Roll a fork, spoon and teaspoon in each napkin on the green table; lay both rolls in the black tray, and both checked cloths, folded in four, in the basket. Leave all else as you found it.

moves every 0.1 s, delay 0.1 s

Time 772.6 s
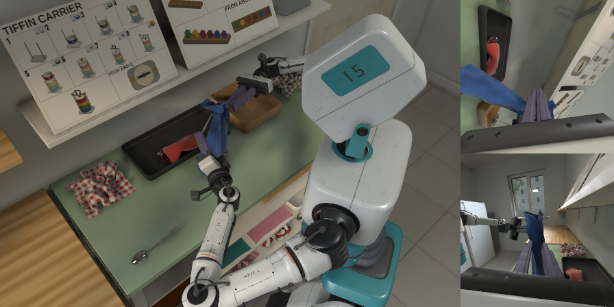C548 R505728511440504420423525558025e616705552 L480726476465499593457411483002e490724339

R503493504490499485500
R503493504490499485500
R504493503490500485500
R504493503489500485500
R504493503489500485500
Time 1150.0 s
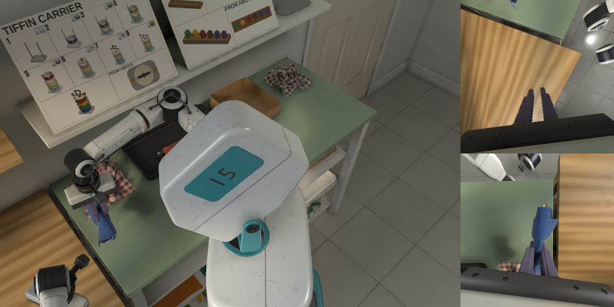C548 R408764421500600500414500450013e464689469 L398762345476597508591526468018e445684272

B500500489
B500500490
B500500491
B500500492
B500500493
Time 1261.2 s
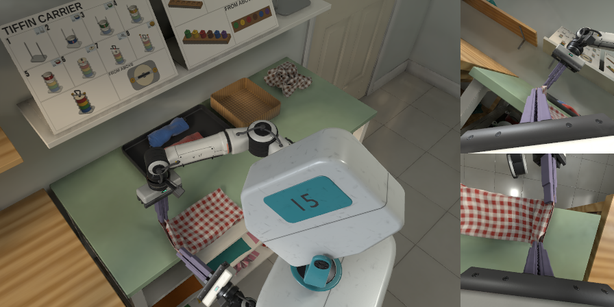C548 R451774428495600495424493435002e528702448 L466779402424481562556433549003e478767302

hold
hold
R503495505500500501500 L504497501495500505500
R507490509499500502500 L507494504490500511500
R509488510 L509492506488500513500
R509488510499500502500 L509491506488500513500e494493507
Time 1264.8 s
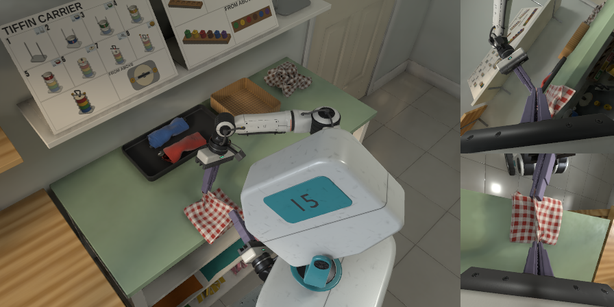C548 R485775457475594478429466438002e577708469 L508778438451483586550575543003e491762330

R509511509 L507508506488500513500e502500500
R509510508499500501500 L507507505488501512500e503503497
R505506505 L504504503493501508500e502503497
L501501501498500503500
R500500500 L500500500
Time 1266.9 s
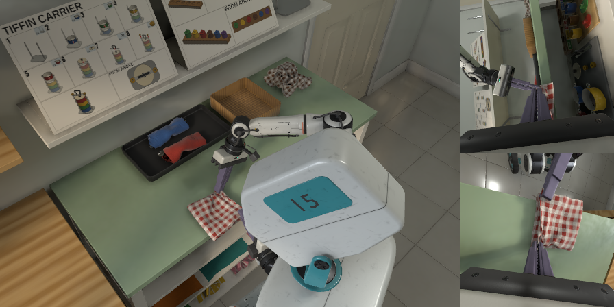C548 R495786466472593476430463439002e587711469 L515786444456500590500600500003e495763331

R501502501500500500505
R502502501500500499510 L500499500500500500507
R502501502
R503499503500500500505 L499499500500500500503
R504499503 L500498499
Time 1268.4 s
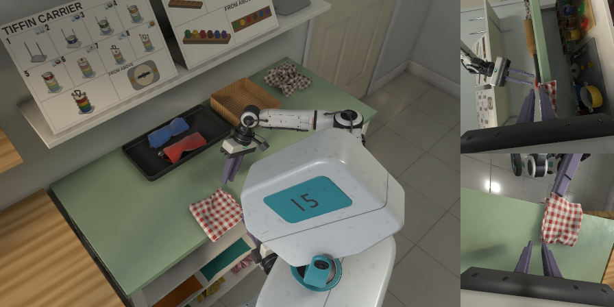C548 R503779472471593476430463440023e594709468 L517784438457500590500600500013e494764328

R504489502
L500500500
hold
R500500500
hold
hold
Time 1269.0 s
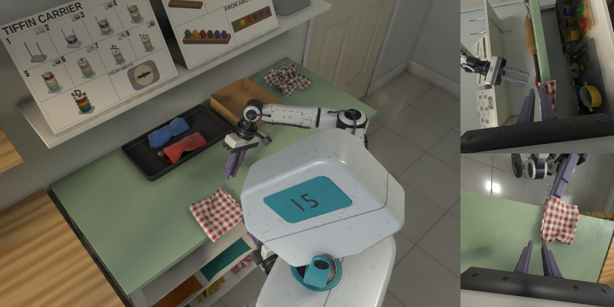C548 R504775472472593476429463440023e596708468 L518784437457500590500600500013e494765328

B499500500
B492500500
B484500500
B481500500
B488500499
B495500491
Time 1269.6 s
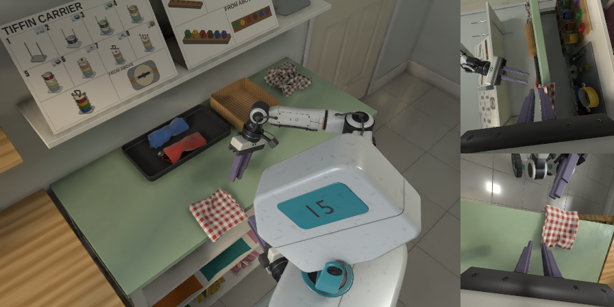C548 R510774469471593476430463440023e600708465 L524784434457500590500600500013e498765325

B496500475
B493500458
R503499500 L502499500 B489501445
B488501440
B488501443
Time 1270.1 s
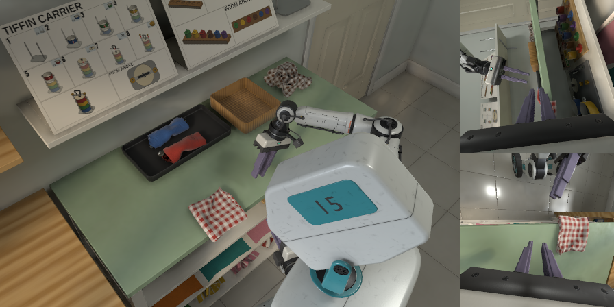C548 R534775474469593480422463450023e620708458 L542784437470500595500600500013e502765331

B491500453
B494500469
B497500487
R498501500 L498501500
R498500500
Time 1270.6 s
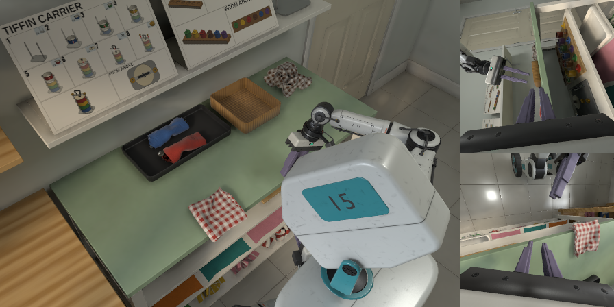C548 R555774475466593484416462460023e642708446 L559784438482500598500600500013e507765338

hold
hold
hold
L498500499501500498500
L497500499501499495503
L495501498502499492500
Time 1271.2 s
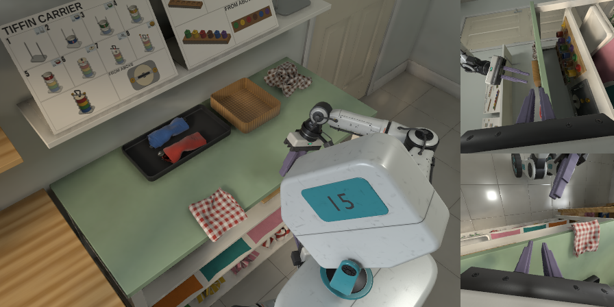C548 R554775475466593484416463460023e641708447 L558785438481500598501600501013e506765338

L493501497503499489505
L490501496504499486500
L489501495504498484507
L488501495504498483500
L488501496505498483500
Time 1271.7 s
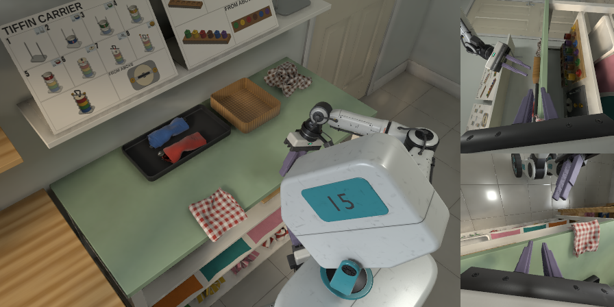C548 R554774475466593484416463460023e641708447 L553785436479499598524597506020e504767334

L488502496505498483500
L488501495504498483504
L488501495504498483500
L488501495505498483500
L488502495505498483500
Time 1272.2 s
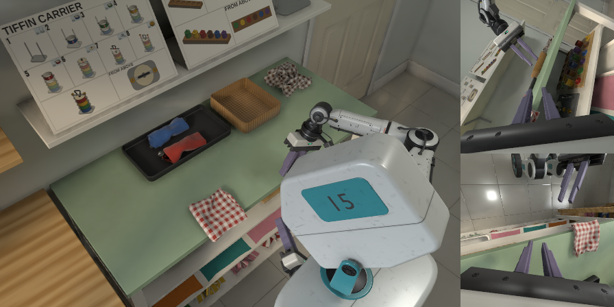C548 R554774475466593484416463460023e641708447 L547786433475499597553583515024e502770329

L489502495505498483504
L488501496505497483500
L489501496504498483500
L488502495505498483500
L488502495505498483504
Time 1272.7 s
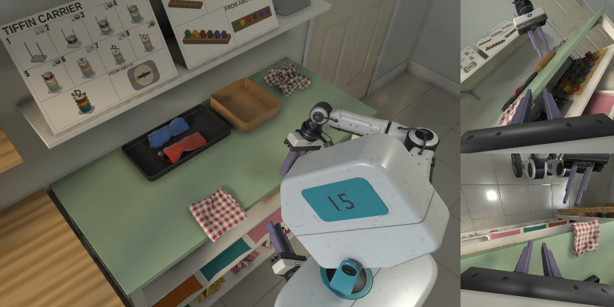C548 R554775475466593484416463460023e641708447 L540786431471499596577560524028e500772324

L489501495506498484500e496501494
L488501495506498484500
L488501496506498484500
L488501495507498483505
L488501495507498483500
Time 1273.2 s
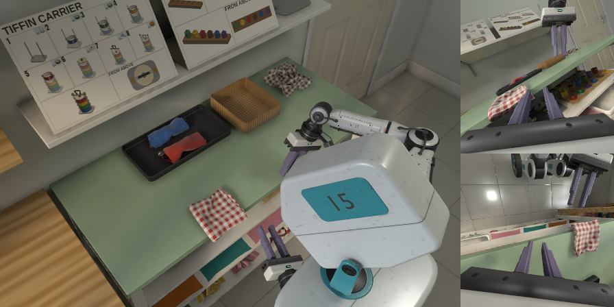C548 R554774475466593484416463460023e641708447 L534787428467499594590529532032e498773319

L488501495507498484500
L488502495507498484500
L489501495507498484504
L488501496506498484500
L488502495506498484500
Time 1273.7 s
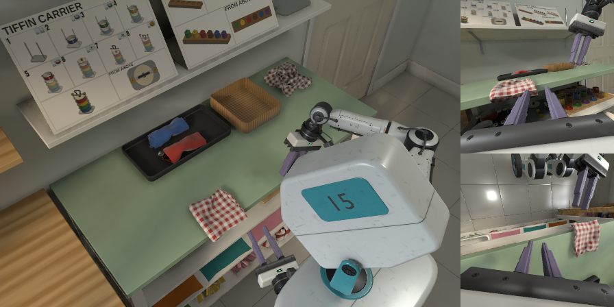C548 R554775475466593484416463460023e641708447 L527788425463498593593495537041e497775314

L488502495507498483500
L489501495507498483504
L489501495506498484500
L488501495507497484500e497500495
L488502495507497484500
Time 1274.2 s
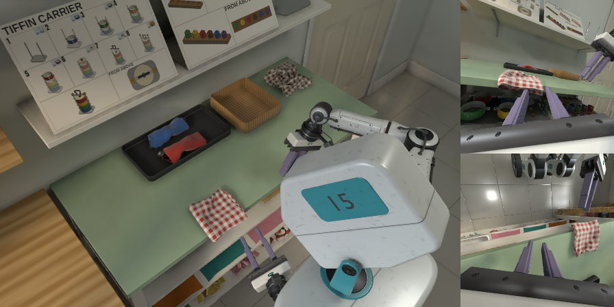C548 R554774475466593484416463460023e641708447 L521789423459499591585462537045e496776309

L488502495507498485505
L489502495508498485500
L488501495509498484500
L488501494509498484500
L488501494509498485505
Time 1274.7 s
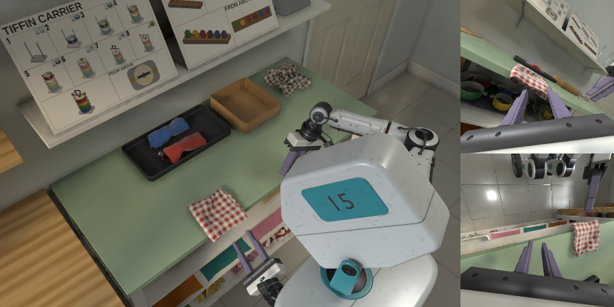C548 R554774475466593484416463460023e641708447 L514790420455499589567433533050e494776305

L489501495508498485500
L488501495508498485500
L488501494509498485500
L489502494509498485504
L489502495509498484500
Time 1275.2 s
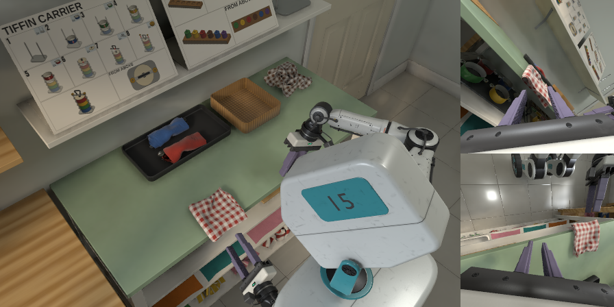C548 R554775475466593484416463460023e641708447 L508790417452498588543412522055e494777301

L488501495509498484503e497500495
L488501494508498485500e496499495
L488501494508497485500e498500494
L490502495507498486500
L492502496506498489500
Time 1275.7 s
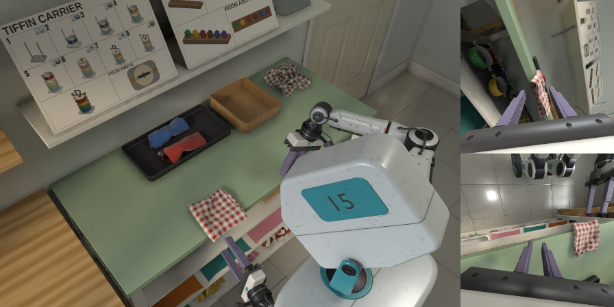C548 R554774475466593484416463460023e641708447 L501791414448499585514401508062e492777297

L494501497505499492500
L496500498503499495503
L498500499
hold
L500500500500500500500
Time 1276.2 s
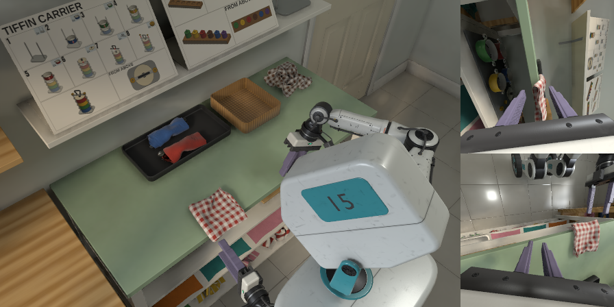C548 R554774475466593484416463460023e641708447 L498791412446500584500400500062e492777295

hold
hold
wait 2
R499502498499503501500
R496505496498508503500
R494508493496513504500
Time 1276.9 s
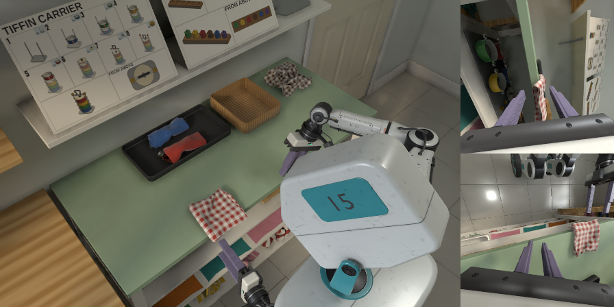C548 R554775475465592484416462462023e642708447 L498791412446500584500400500065e492777295

R493510491494519506500
R492510488491524508500
R491509484488527510500
R490506482485530511500
R491502481482533512500
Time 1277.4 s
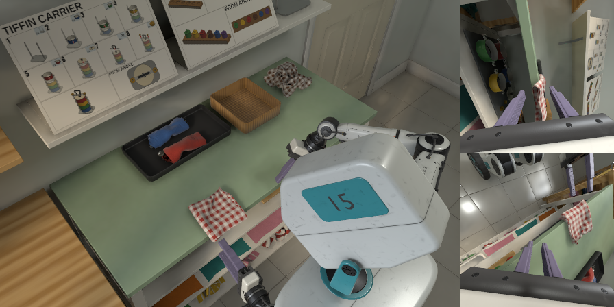C548 R550780469449585488414448502023e650709442 L498791413446500584500400500065e492777295

R493498480480535514500
R496495481478535514500
R498490483476534515500
R500487485476532515500
R501485487477529514500
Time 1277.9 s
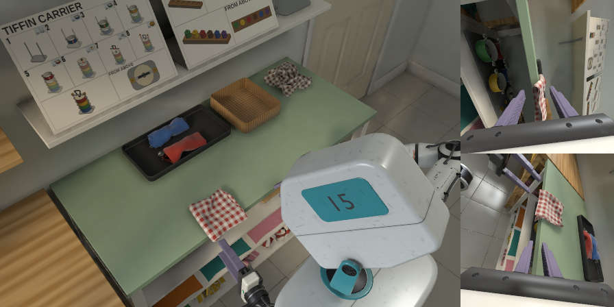C548 R547778458425566500453446569023e662706432 L498791413446500584500400500065e492777295

R502485490478525513500
R504486493481522512500
R504488495485517509500
R502491496489512507500
R501494498493507504500
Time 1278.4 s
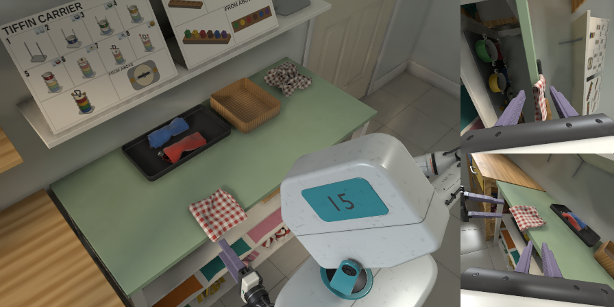C548 R549771454415550516502473596023e669700424 L498791412446500584500400500065e492777295

hold
hold
hold
hold
hold
R498501500499501501500
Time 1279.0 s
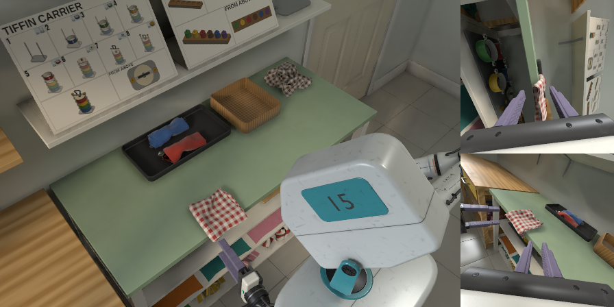C548 R549769453414548518509479597023e670699423 L498791412446500584500400500065e492777295

R495502501497503503500
R490503501493505505500
R485504501489508508500e490509513
R481506501485511511500e484511518
R478508499481513514500
